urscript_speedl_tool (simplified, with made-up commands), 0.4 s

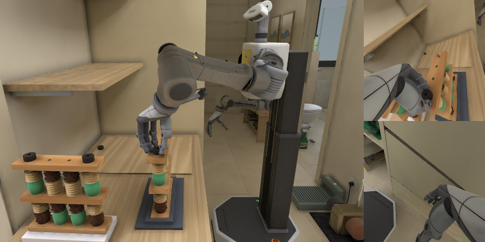R 249 608 1602, 38 93 0, -93 38 0, 104, tips 9 -10 133, 25 112 135, 7 113 135, -11 113 131. L -72 286 628, -1 100 0, 66 1 -75, 23, tips 15 -30 134, 25 -70 136, 7 -68 136, -12 -63 131. Base. Camera 1400, 0 31 95, 100 1 0

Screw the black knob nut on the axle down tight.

right: speedl(in_tool([0.000, -0.001, 0.000, 0.00, 0.00, 0.00]), a=5)
right: rq_move(0)
right: set_thumb([0.000, 0.000, 0.000])
right: set_index([0.000, 0.000, 0.000])
right: set_middle([0.000, 0.000, 0.000])
right: set_ring([0.000, 0.000, 0.000])
left: speedl(in_tool([0.002, 0.001, -0.004, -0.02, 0.00, -1.61]), a=5)
left: rq_move(187)
left: set_thumb([-0.002, 0.010, 0.000])
left: set_index([-0.003, -0.012, -0.001])
left: set_middle([0.000, -0.011, 0.000])
left: set_ring([0.000, -0.011, 0.000])
set_base([0.000, 0.000, 0.000])
